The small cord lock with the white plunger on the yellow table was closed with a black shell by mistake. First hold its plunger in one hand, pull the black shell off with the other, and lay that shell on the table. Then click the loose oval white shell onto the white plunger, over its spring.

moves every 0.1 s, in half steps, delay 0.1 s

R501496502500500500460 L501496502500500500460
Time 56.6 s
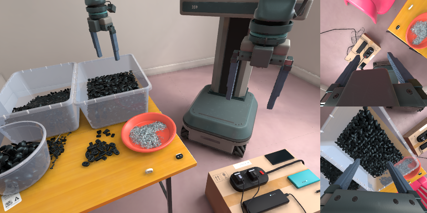C536 R447567425500600500587500450080e465504443 L550567340500600500413500550080e562504362

R508496493500506500460 L500496500501500502460
R518496480500518500460 L495496498502500506460
R528496468500528500500 L491496493504498511500
R531496460500534500460 L490494491505498513460
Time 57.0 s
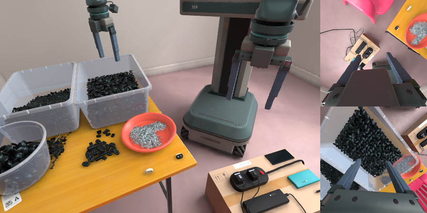C536 R450567421500600500581500441059e468504440 L549567339496600502413496549060e563504360

R534496456500536500473 L488494492505498513468
R536496456500538500500 L489494494505498513500
R538496455498538501500 L489492494505498513500
R536496456498538501500 L490492491505498513500
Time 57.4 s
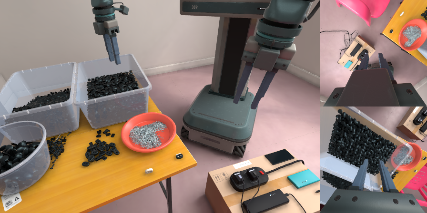C536 R458567412500600500562500421032e474504432 L546566337487599505413486548028e565504357

R536496456500538500500 L488490492506498515500
R536496456500538500500 L488490492506498515500
R534496456500538500500 L488488492505498513500
R536496456500538500500 L488488492505498513500
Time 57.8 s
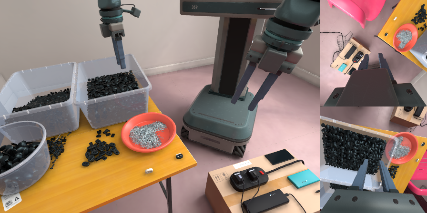C536 R465567402500600500538500407032e480504423 L544565335477597509414476546028e568504353

R536496456500538500500 L489488494505498513500
R536496456498538501500 L489486494505498513500
R534496456498538501500 L486484492506498515500
R536496456499538498500 L486484492506498515500
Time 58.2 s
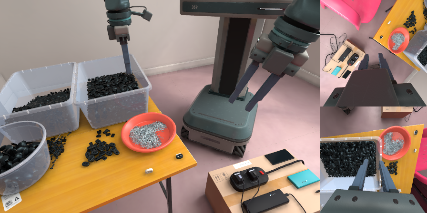C536 R473567392500600500511500401032e486504414 L541563333468594512417465543028e571504349

R534496456499538498500 L488484492505498513500
R534496456498538501500 L489484494505498513500
R534496456498538501500 L488482492507498512500
R536496456500538500500 L488482492507498512500
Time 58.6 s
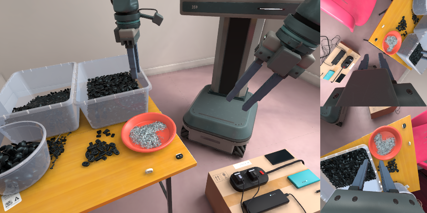C536 R480567383500600500483500401032e492504406 L538561331459590516420456540028e573504345

R536496456500538500500 L488480492505498513500
R536496456500538500500 L487480494506498515500
R535496458500538500500 L489478494506498515500
R536496456500538500500 L488478492507498512500
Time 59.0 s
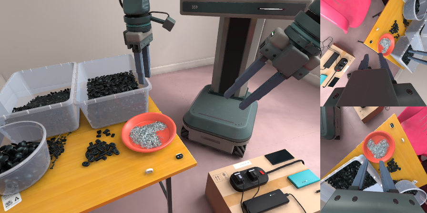C536 R486567375500600500460500408032e497504399 L536558330451585518423448537028e575504342

R536496456498538501500 L488478492507498512500
R536496456498538501500 L487478494507498512500
R535496458500538500500 L487476494505498513500
R534496456500538500500 L486474492505498513500
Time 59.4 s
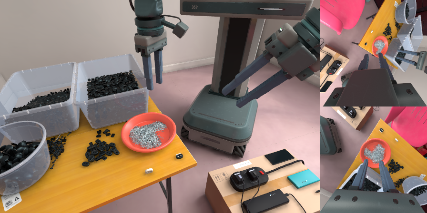C536 R494567365500600500436500423032e503504390 L533554328443579522428439534028e577504338

R534496456498538501500 L488474492506498515500
R534496456497538499500 L489474494507498512500
R536496456499538498500 L489474494507500512500
R534496456500538500500 L486474492507500512500
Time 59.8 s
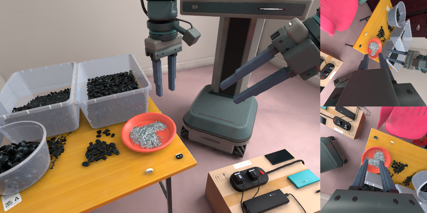C536 R501567356500600500418500443032e509504381 L531550326436573524434431530028e579504335

R532496462500534500500 L489474494505498513500
R523496472500526500500 L490478497504498509500
R513494484500516500500 L496484500502500506500
R506496493
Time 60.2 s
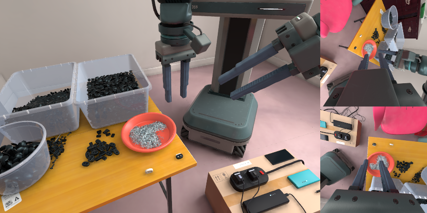C536 R507567348500600501407500464032e515504372 L528546324430566527439425527028e580504332

hold
L499494503
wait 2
L501496502
R501502502e500508500 L501502502e499508498
R501514502e500518500 L501514502e499518498
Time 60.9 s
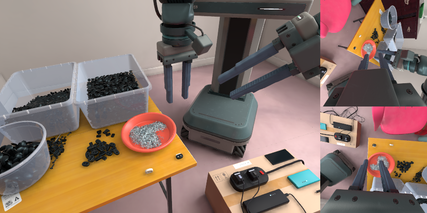C536 R508567348500600500407500464032e515504372 L528546324430566527439425527028e580504332

R501528502e500532500 L501526502e499532498
R501538502e498540501 L501538502e497540499
R501548502e498546501 L501548502e496546500
R501556502e498546501 L499556503e492546501
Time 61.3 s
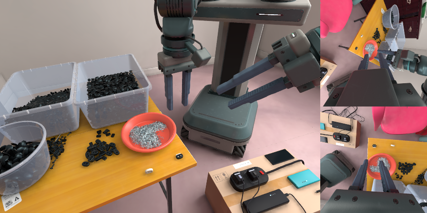C536 R508575348500600500407500464032e515512372 L529555324430567527439425527028e580512332

R501554502e498546501 L499550503e494546500
R501554502e498546501 L501548502e497546499
R501552502e498546501 L501546502e499546498
R499554503e498546501 L501548502e497546499
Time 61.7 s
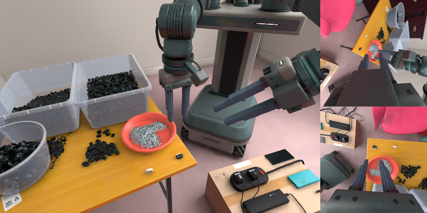C536 R508584348500600500407500464032e515520372 L528564324431567526438426527028e579520332

R499554503e498546501 L501546502e497546499
R500554500e498546501 L500548500e497546499
R500556500e500546500 L500548500e497546499
R501554502e500546500 L501548502e497546499
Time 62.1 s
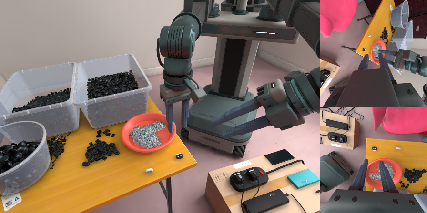C536 R508595348500600500407500464032e515532372 L528575324431568526438426527028e579532332

R501552502e500546500 L499546503e500546500
R501554502e500546500 L499546503e498546501
R501554502e500546500 L501546502e500546500
R501548502e498546501 L501542502e502546499
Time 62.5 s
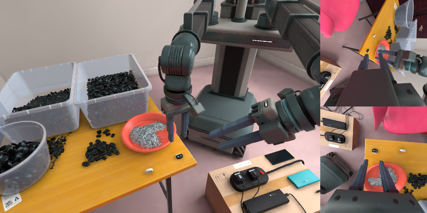C536 R508604348500600500407500464032e515540372 L528584324431567526438426527028e579540332

R500538500e498542501 L501530502e505542496
R500522500e498528501 L501518502e503528497
hold
hold
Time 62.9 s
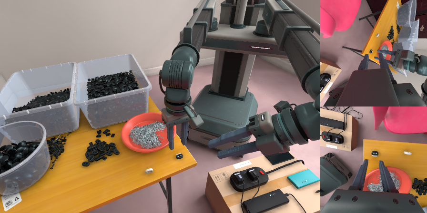C536 R508612348500600500407500464032e515548372 L528590324430566527439425527028e580548332

R499494498498502501500
R499496492498504501500
hold
hold
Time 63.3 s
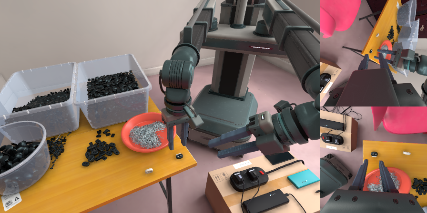C536 R508611346500600500406500466032e515548371 L528590324430566527439425527028e580548332

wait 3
L500496500
R501498502 L500498500
R501500502 L501500502
R500502500 L501500502
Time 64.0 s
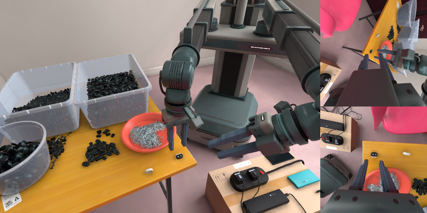C536 R508612347500600500406500466032e515549371 L528591324430566527439425527028e580549332

R500502500 L501502502
R501502502 L501502502
R501504502 L499504503
R501504502 L499504503
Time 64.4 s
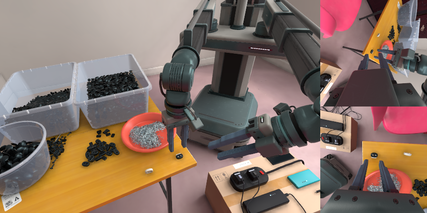C536 R508613347500600500406500466032e515550371 L528592324430566527439425527028e580550332

R498506501 L500504500
R499504503 L501504502
R501506502 L501506502
R501506502 L499506503
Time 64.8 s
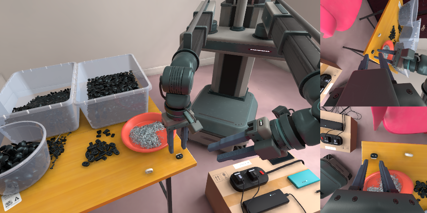C536 R508615347500600500406500466032e515552371 L528594324430566527439425527028e580552332

R500506500 L500506500
R500506500 L500506500
R501506502 L501504502
R501506502 L501504502
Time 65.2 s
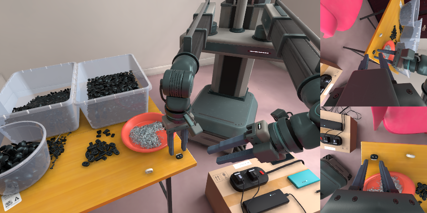C536 R508618346500600500406500466032e515555371 L528597324430566527440425527028e580555332

R501504502 L501504502
R500504500 L501504502
R501502502 L499502503
R499502503 L499502503
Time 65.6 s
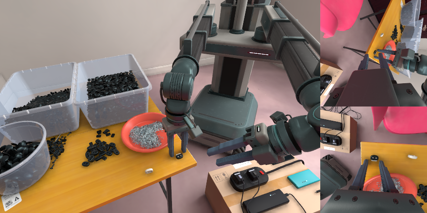C536 R508619346500600500406500466032e515556371 L528598324430566527440425527028e580556332

R499500503 L501500502
R501496502 L500496500
hold
hold
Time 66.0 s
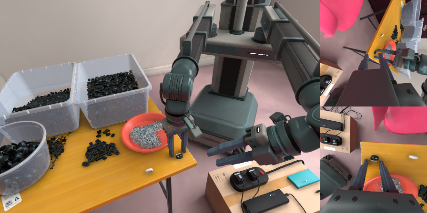C536 R508620347500600500406500466032e515557371 L528599324430566527439425527028e580557331

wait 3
R501494502 L501494502
hold
L501492502
hold
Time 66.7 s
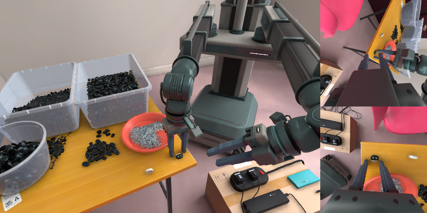C536 R508620347500600500406500466032e515556371 L528598324430566527439425527028e580556332

R500494500
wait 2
R499496503
R497496503500502500500
hold
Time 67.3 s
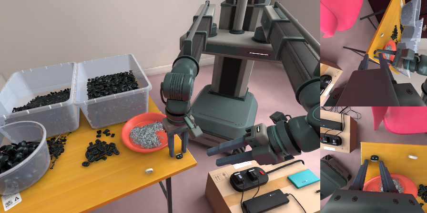C536 R508619346500600500406500466032e515556371 L528598324430566527440425527028e580556332

hold
hold
R500496500
hold
R502496499
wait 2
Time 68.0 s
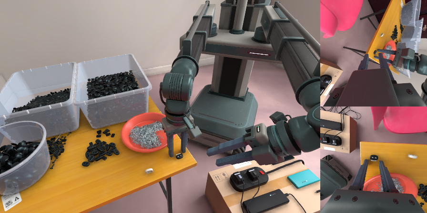C536 R508619346500600500406500466032e515556371 L528598324430566527440425527028e580556332

hold
R499496503500498500500
hold
R499496503500498500500
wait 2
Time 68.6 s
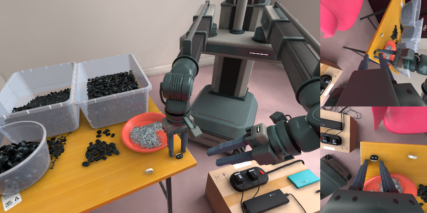C536 R507619347500600500406500465032e515556371 L528598324430566527440425527028e580556332

R500496500500500500468
hold
hold
hold
hold
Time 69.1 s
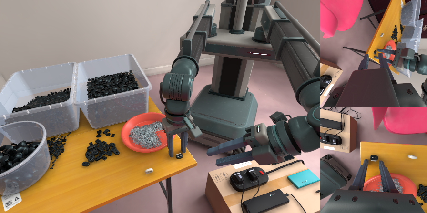C536 R507619346500600500406500465030e515556371 L528598324430566527440425527028e580556332

hold
hold
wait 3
R499490503 L499490503
R499478503e498482501 L499478503e497482499
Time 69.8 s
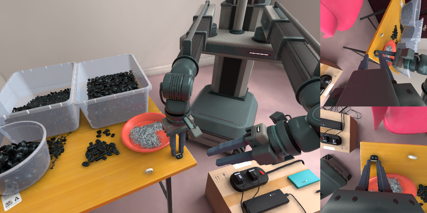C536 R507619346500600500406500465016e515556371 L528598324430566527440425527028e580556332

R501462502e498468501 L501462502e499468498
R501452502e500458500 L501452502e499458498
R501454502e500460500 L501454502e499460498
R501468502e500474500 L501468502e499474498
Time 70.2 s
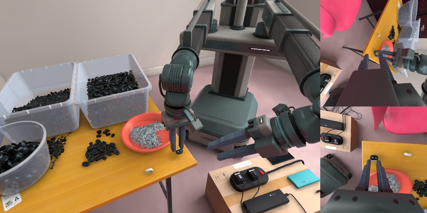C536 R507611347500600500406500465016e515548371 L528590324430566527439425527028e580548332

R500486500 L500486500
hold
hold
hold
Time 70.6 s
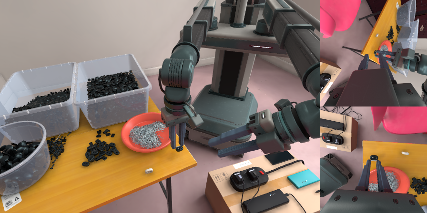C536 R507610346500600500406500465016e515547371 L528589324430566527439425527028e580547332

hold
R498496501494494491500 L497496503
R497494499489488483500 L496496506
R496490500484484476500 L491494510500502500500
R497486497482482475500 L485494512
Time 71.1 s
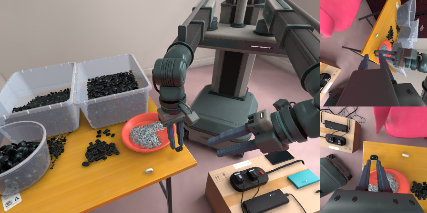C536 R507610346508600495409505460016e511547373 L528589325430566527439425527028e579547332

R497482497479482474500 L480494514500504500500
R497476497477482475500 L479494517500504500500
R497472497477482475500 L476494520500504500500
R495468498477482475500 L473494524500504500500
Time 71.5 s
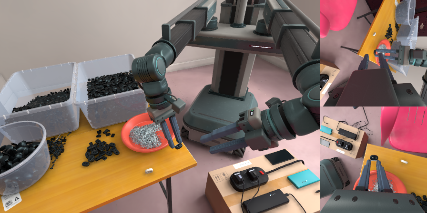C536 R506607345527595483417514447016e500547379 L524589328431566529440425528028e576547333

R497466497477482475500 L469494525500506500500
R495462498475484475500 L467494526499506503500
R497458497473484476500 L465494526499506503500
R497456497474484478500 L463494527501506502500
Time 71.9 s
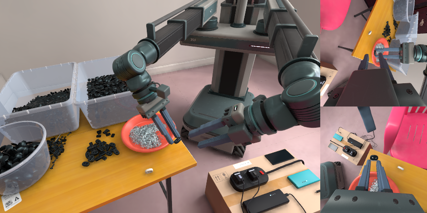C536 R505600344546584472427518434016e489547384 L517589332431566531442425531028e570547336

R497466499481490484500 L462494528501506502500
R500478500490496491500 L467494526501506502500
L481494516
R500494500 L494496507
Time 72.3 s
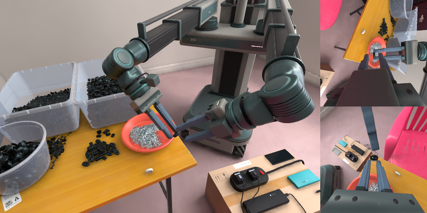C536 R505595344556576466433517428016e482547388 L509588338432565535444424533028e562547339

L501496502
hold
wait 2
R501492502499500498500 L497500510499502498500
R501488502499502496500 L494502517497504497500
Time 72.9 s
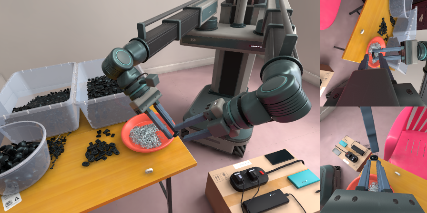C536 R505595344556576466433517428016e482547388 L509588338432565535444424533028e562547339

R501488502496502495500 L490504519496502495500
R501488502497502497500 L490504513
R500490500499502496500 L490502508499500496500
R500490500 L492500507
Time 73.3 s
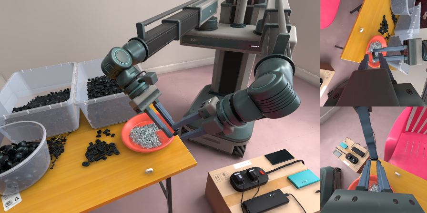C536 R505594344558573464433518428016e481547389 L507590341435568534442427535028e558547343

R501492502499500498500
L499496503
L500496500500500500500
hold
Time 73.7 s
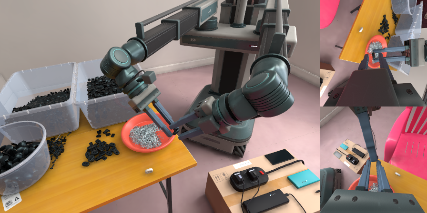C536 R505593344559572464433519428016e480547389 L506591342436568534441427536028e557547343

hold
hold
L501496502500500500472
hold
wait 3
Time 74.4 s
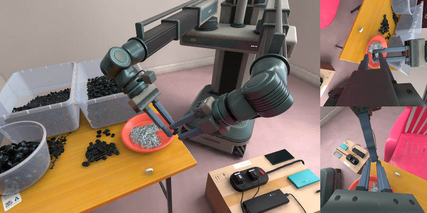C536 R505593344559572464433519428016e480547389 L506591342436569534441427536017e557547343

hold
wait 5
R500496500 L502494499
R500498500501498502500 L504492499
R501498502 L505492496501500502500
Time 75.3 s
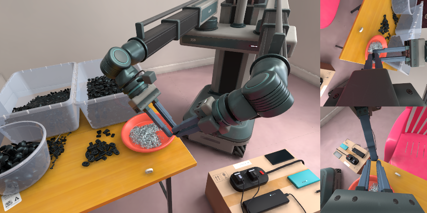C536 R505593344559573464433519428016e480547389 L506591341436569534441427536007e557547343

L505492496
R499500503 L505492496
R497502503501500504500 L507492495501498504500
R498502505 L506490493
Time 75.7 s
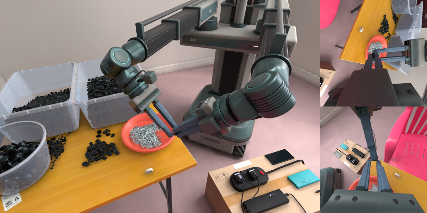C536 R505593343559572464433518428016e480547389 L507590341436568534441427536007e557547342

R496504506 L506490493
R496504506504498505500 L508488493
L509488490501498504500
L508490493
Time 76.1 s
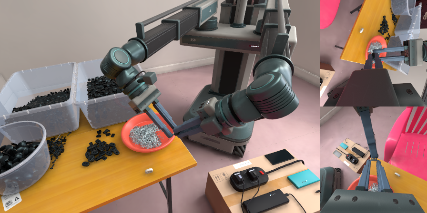C536 R505594344558574465433518428016e481547389 L507590340434567534442426535007e558547342

R501500502501500502500 L503494497
R501500502501500502500 L504494499501500502500
R501498502501500502500 L507492497
R501498502501500502500 L509492494501498502500
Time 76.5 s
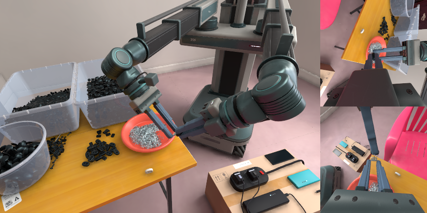C536 R505595344557575466433518428016e481547388 L509589339433566535443425534007e560547340

R500498500501498502500 L508490493501498502500
R500500500501498504500 L509490490501498504500
R497500503 L509490490
R482498509501502502500 L504496494496502501500
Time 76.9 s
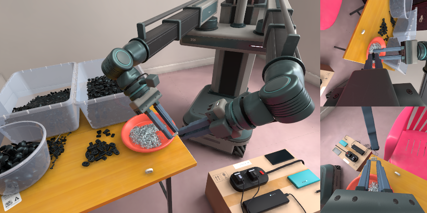C536 R505595344556576467434517427016e482547387 L510588336432565534444424532007e563547338

R463496516500506500500 L495506498489506498500
R457494517499506498500 L487518499479510495500
R462494517499506498500 L482526498469514493500
R467494515500506500500 L482528498467516492500
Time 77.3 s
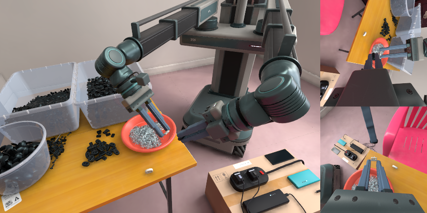C536 R497595347555576465431517430016e475547391 L508592336436571529445431546007e559547340

R467494515500506500500 L481528497467518492500
R470494512500504500500 L480526497466518490500
R472494511499504498500 L480524497466518490500
R472494511499504498500 L480522499468520489500
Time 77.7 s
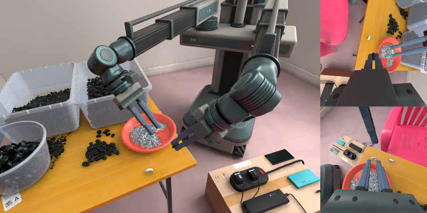C536 R490595349554576463429518432016e470547394 L504598335444581519448448568007e550547345

R475494512500504500500 L481520497470520488500
R478494511498504501500 L481518497469520486500
R480494510498504501500 L480516497469520486500
R480494510 L480514497471522486500
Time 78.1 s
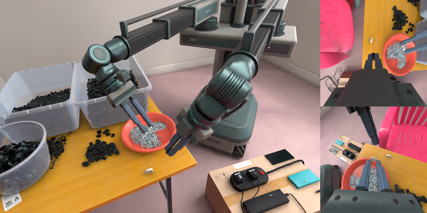C536 R485595351553575461427517434016e466547397 L500603334455589508456470585007e541547351

R483494507500502500500 L480512497473522485500
R487494505500502500500 L481510497473522485500
R491494504500502500500 L482508498473522485500
R493494505 L484504498478518487500
